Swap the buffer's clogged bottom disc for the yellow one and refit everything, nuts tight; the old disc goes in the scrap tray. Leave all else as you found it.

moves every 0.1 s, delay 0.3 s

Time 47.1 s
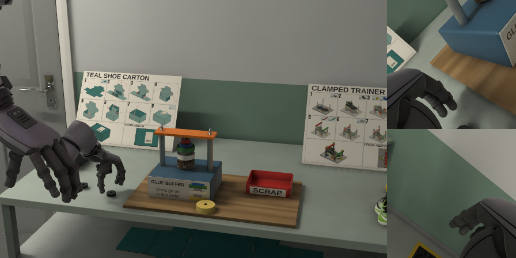C519 R437593449500600500597500475096t515488623i526605624m505606625r484606622l460602603e342585464 L433676635500600500444500417060t515491625i524416625m505416625r489460566l473462559e343599622

L524447502500494500500
L528450503500495500500
L532452503500495500500
L536455503500495501500
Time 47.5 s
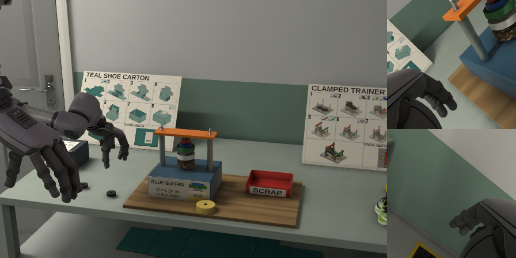C519 R437593449500600500597500475096t515488623i526605624m505606625r484606622l460602603e342585464 L439654635500600500451500413060t515491625i524416625m505416625r489460566l473462559e347600620

L539458503501494501500
L543460504501494500500
L544466504500495500500
L548470505500495500500
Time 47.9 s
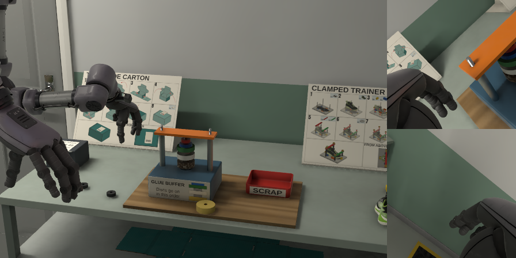C519 R437593449500600500597500475096t515488623i526605624m505606625r484606622l460602603e342585464 L453635637500600500458500409060t515491625i524416625m505416625r489460566l473462559e365602620

L552476505500494500500
L553487504500494500500
L552500504500495500500
L541518504501495500500
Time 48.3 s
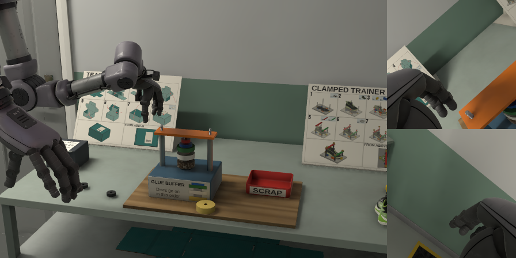C519 R437593449500600500597500475096t515488623i526605624m505606625r484606622l460602603e342585464 L472621639500600500465500406060t515491625i524416625m505416625r489460566l473462559e390599622

L527533503500496499500
L512539501500497499500
L504536500
L499529499
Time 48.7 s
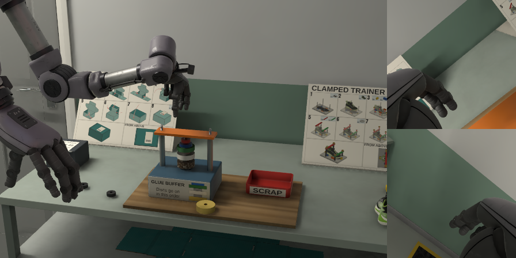C519 R437593449500600500597500475096t515488623i526605624m505606625r484606622l460602603e342585464 L491623641499600500473500404060t515491625i524416625m505416625r489460566l473462559e405593622

L499521500
L500511500
L500504500
hold
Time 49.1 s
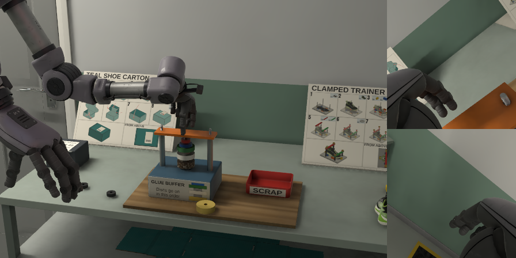C519 R437593449500600500597500475096t515488623i526605624m505606625r484606622l460602603e342585464 L493637641500600500475500403060t515491625i524416625m505416625r489460566l473462559e405594621

hold
Lt500499500i500502500m500502500
Lt500496500i500505500m500505500
hold
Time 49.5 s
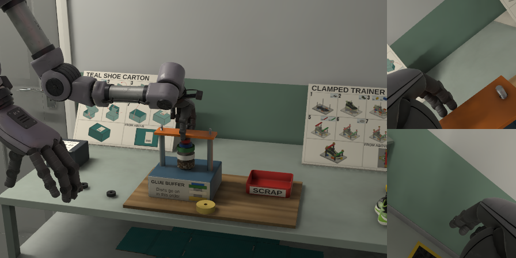C519 R437593449500600500597500475096t515488623i526605624m505606625r484606622l460602603e342585464 L493639641500600500475500403060t515491625i524416625m505416625r489460566l473462559e405594621

Lt500496500i500505500m500505500
Lt500496500i500505500m500505500
Li500505500m500505500
Lt500500499i500501500m500501500
Lt501492499i500503499m500503499r500500499
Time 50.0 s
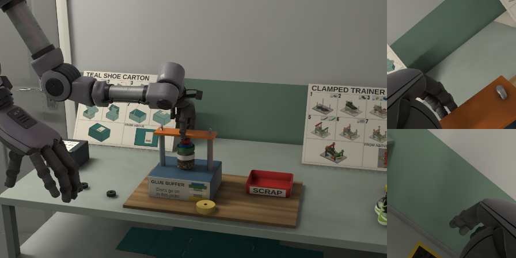C519 R437593449500600500597500475096t515488623i526605624m505606625r484606622l460602603e342585464 L493639641500600500475500403051t515487625i523421625m505421625r489460566l473462559e405594621

Lt501483498i500506499m500506498r500500497l500500497
Lt502478497i499509499m500509498
L500498500t501480497r500500497
L500490500t501479496i499512498m500511497r500500497l500500498
L500481500l500500498
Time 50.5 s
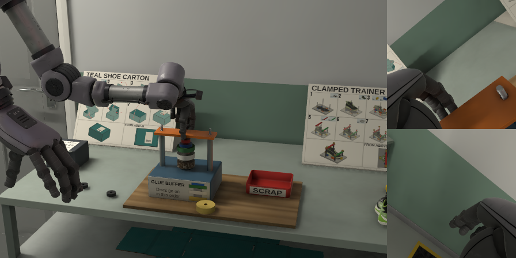C519 R437593449500600500597500475096t515488623i526605624m505606625r484606622l460602603e342585464 L493639641500600500475500403047t515486624i523423625m505423625r489460564l473462558e405594621

L500474500r500500497l500500498
L496471500500501500500r500499497l500499498
L483471501500502500500
L466475502500503501500m500510498r500499497l500499498
